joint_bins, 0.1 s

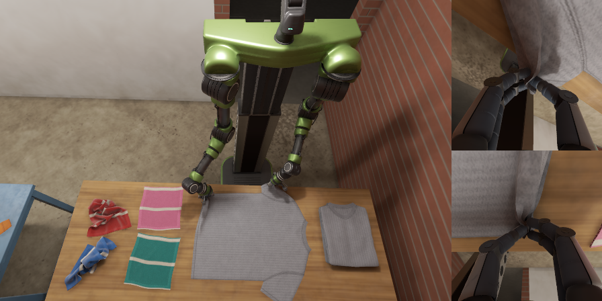R joints 35 -8 82 31 -100 51, 321 -321 825, -1 1 -100, 4 -100 -1, 0, tips 0 -7 145, 12 8 146, -12 7 145. L joints -17 -28 97 38 -52 119, 236 111 825, -14 0 -99, 47 -88 -7, 0, tips 0 11 144, 12 -2 146, -12 -2 145. Torso joints 814. Base. Camera 752 -212 2293, -46 1 -89, 1 100 0

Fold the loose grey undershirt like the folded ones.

131 126 130 127 126 126 0 128 128 128 128 128 128 128 128 128 128 127 129 129 125 129 1 128 128 128 128 128 128 128 128 128 128 128 128 128
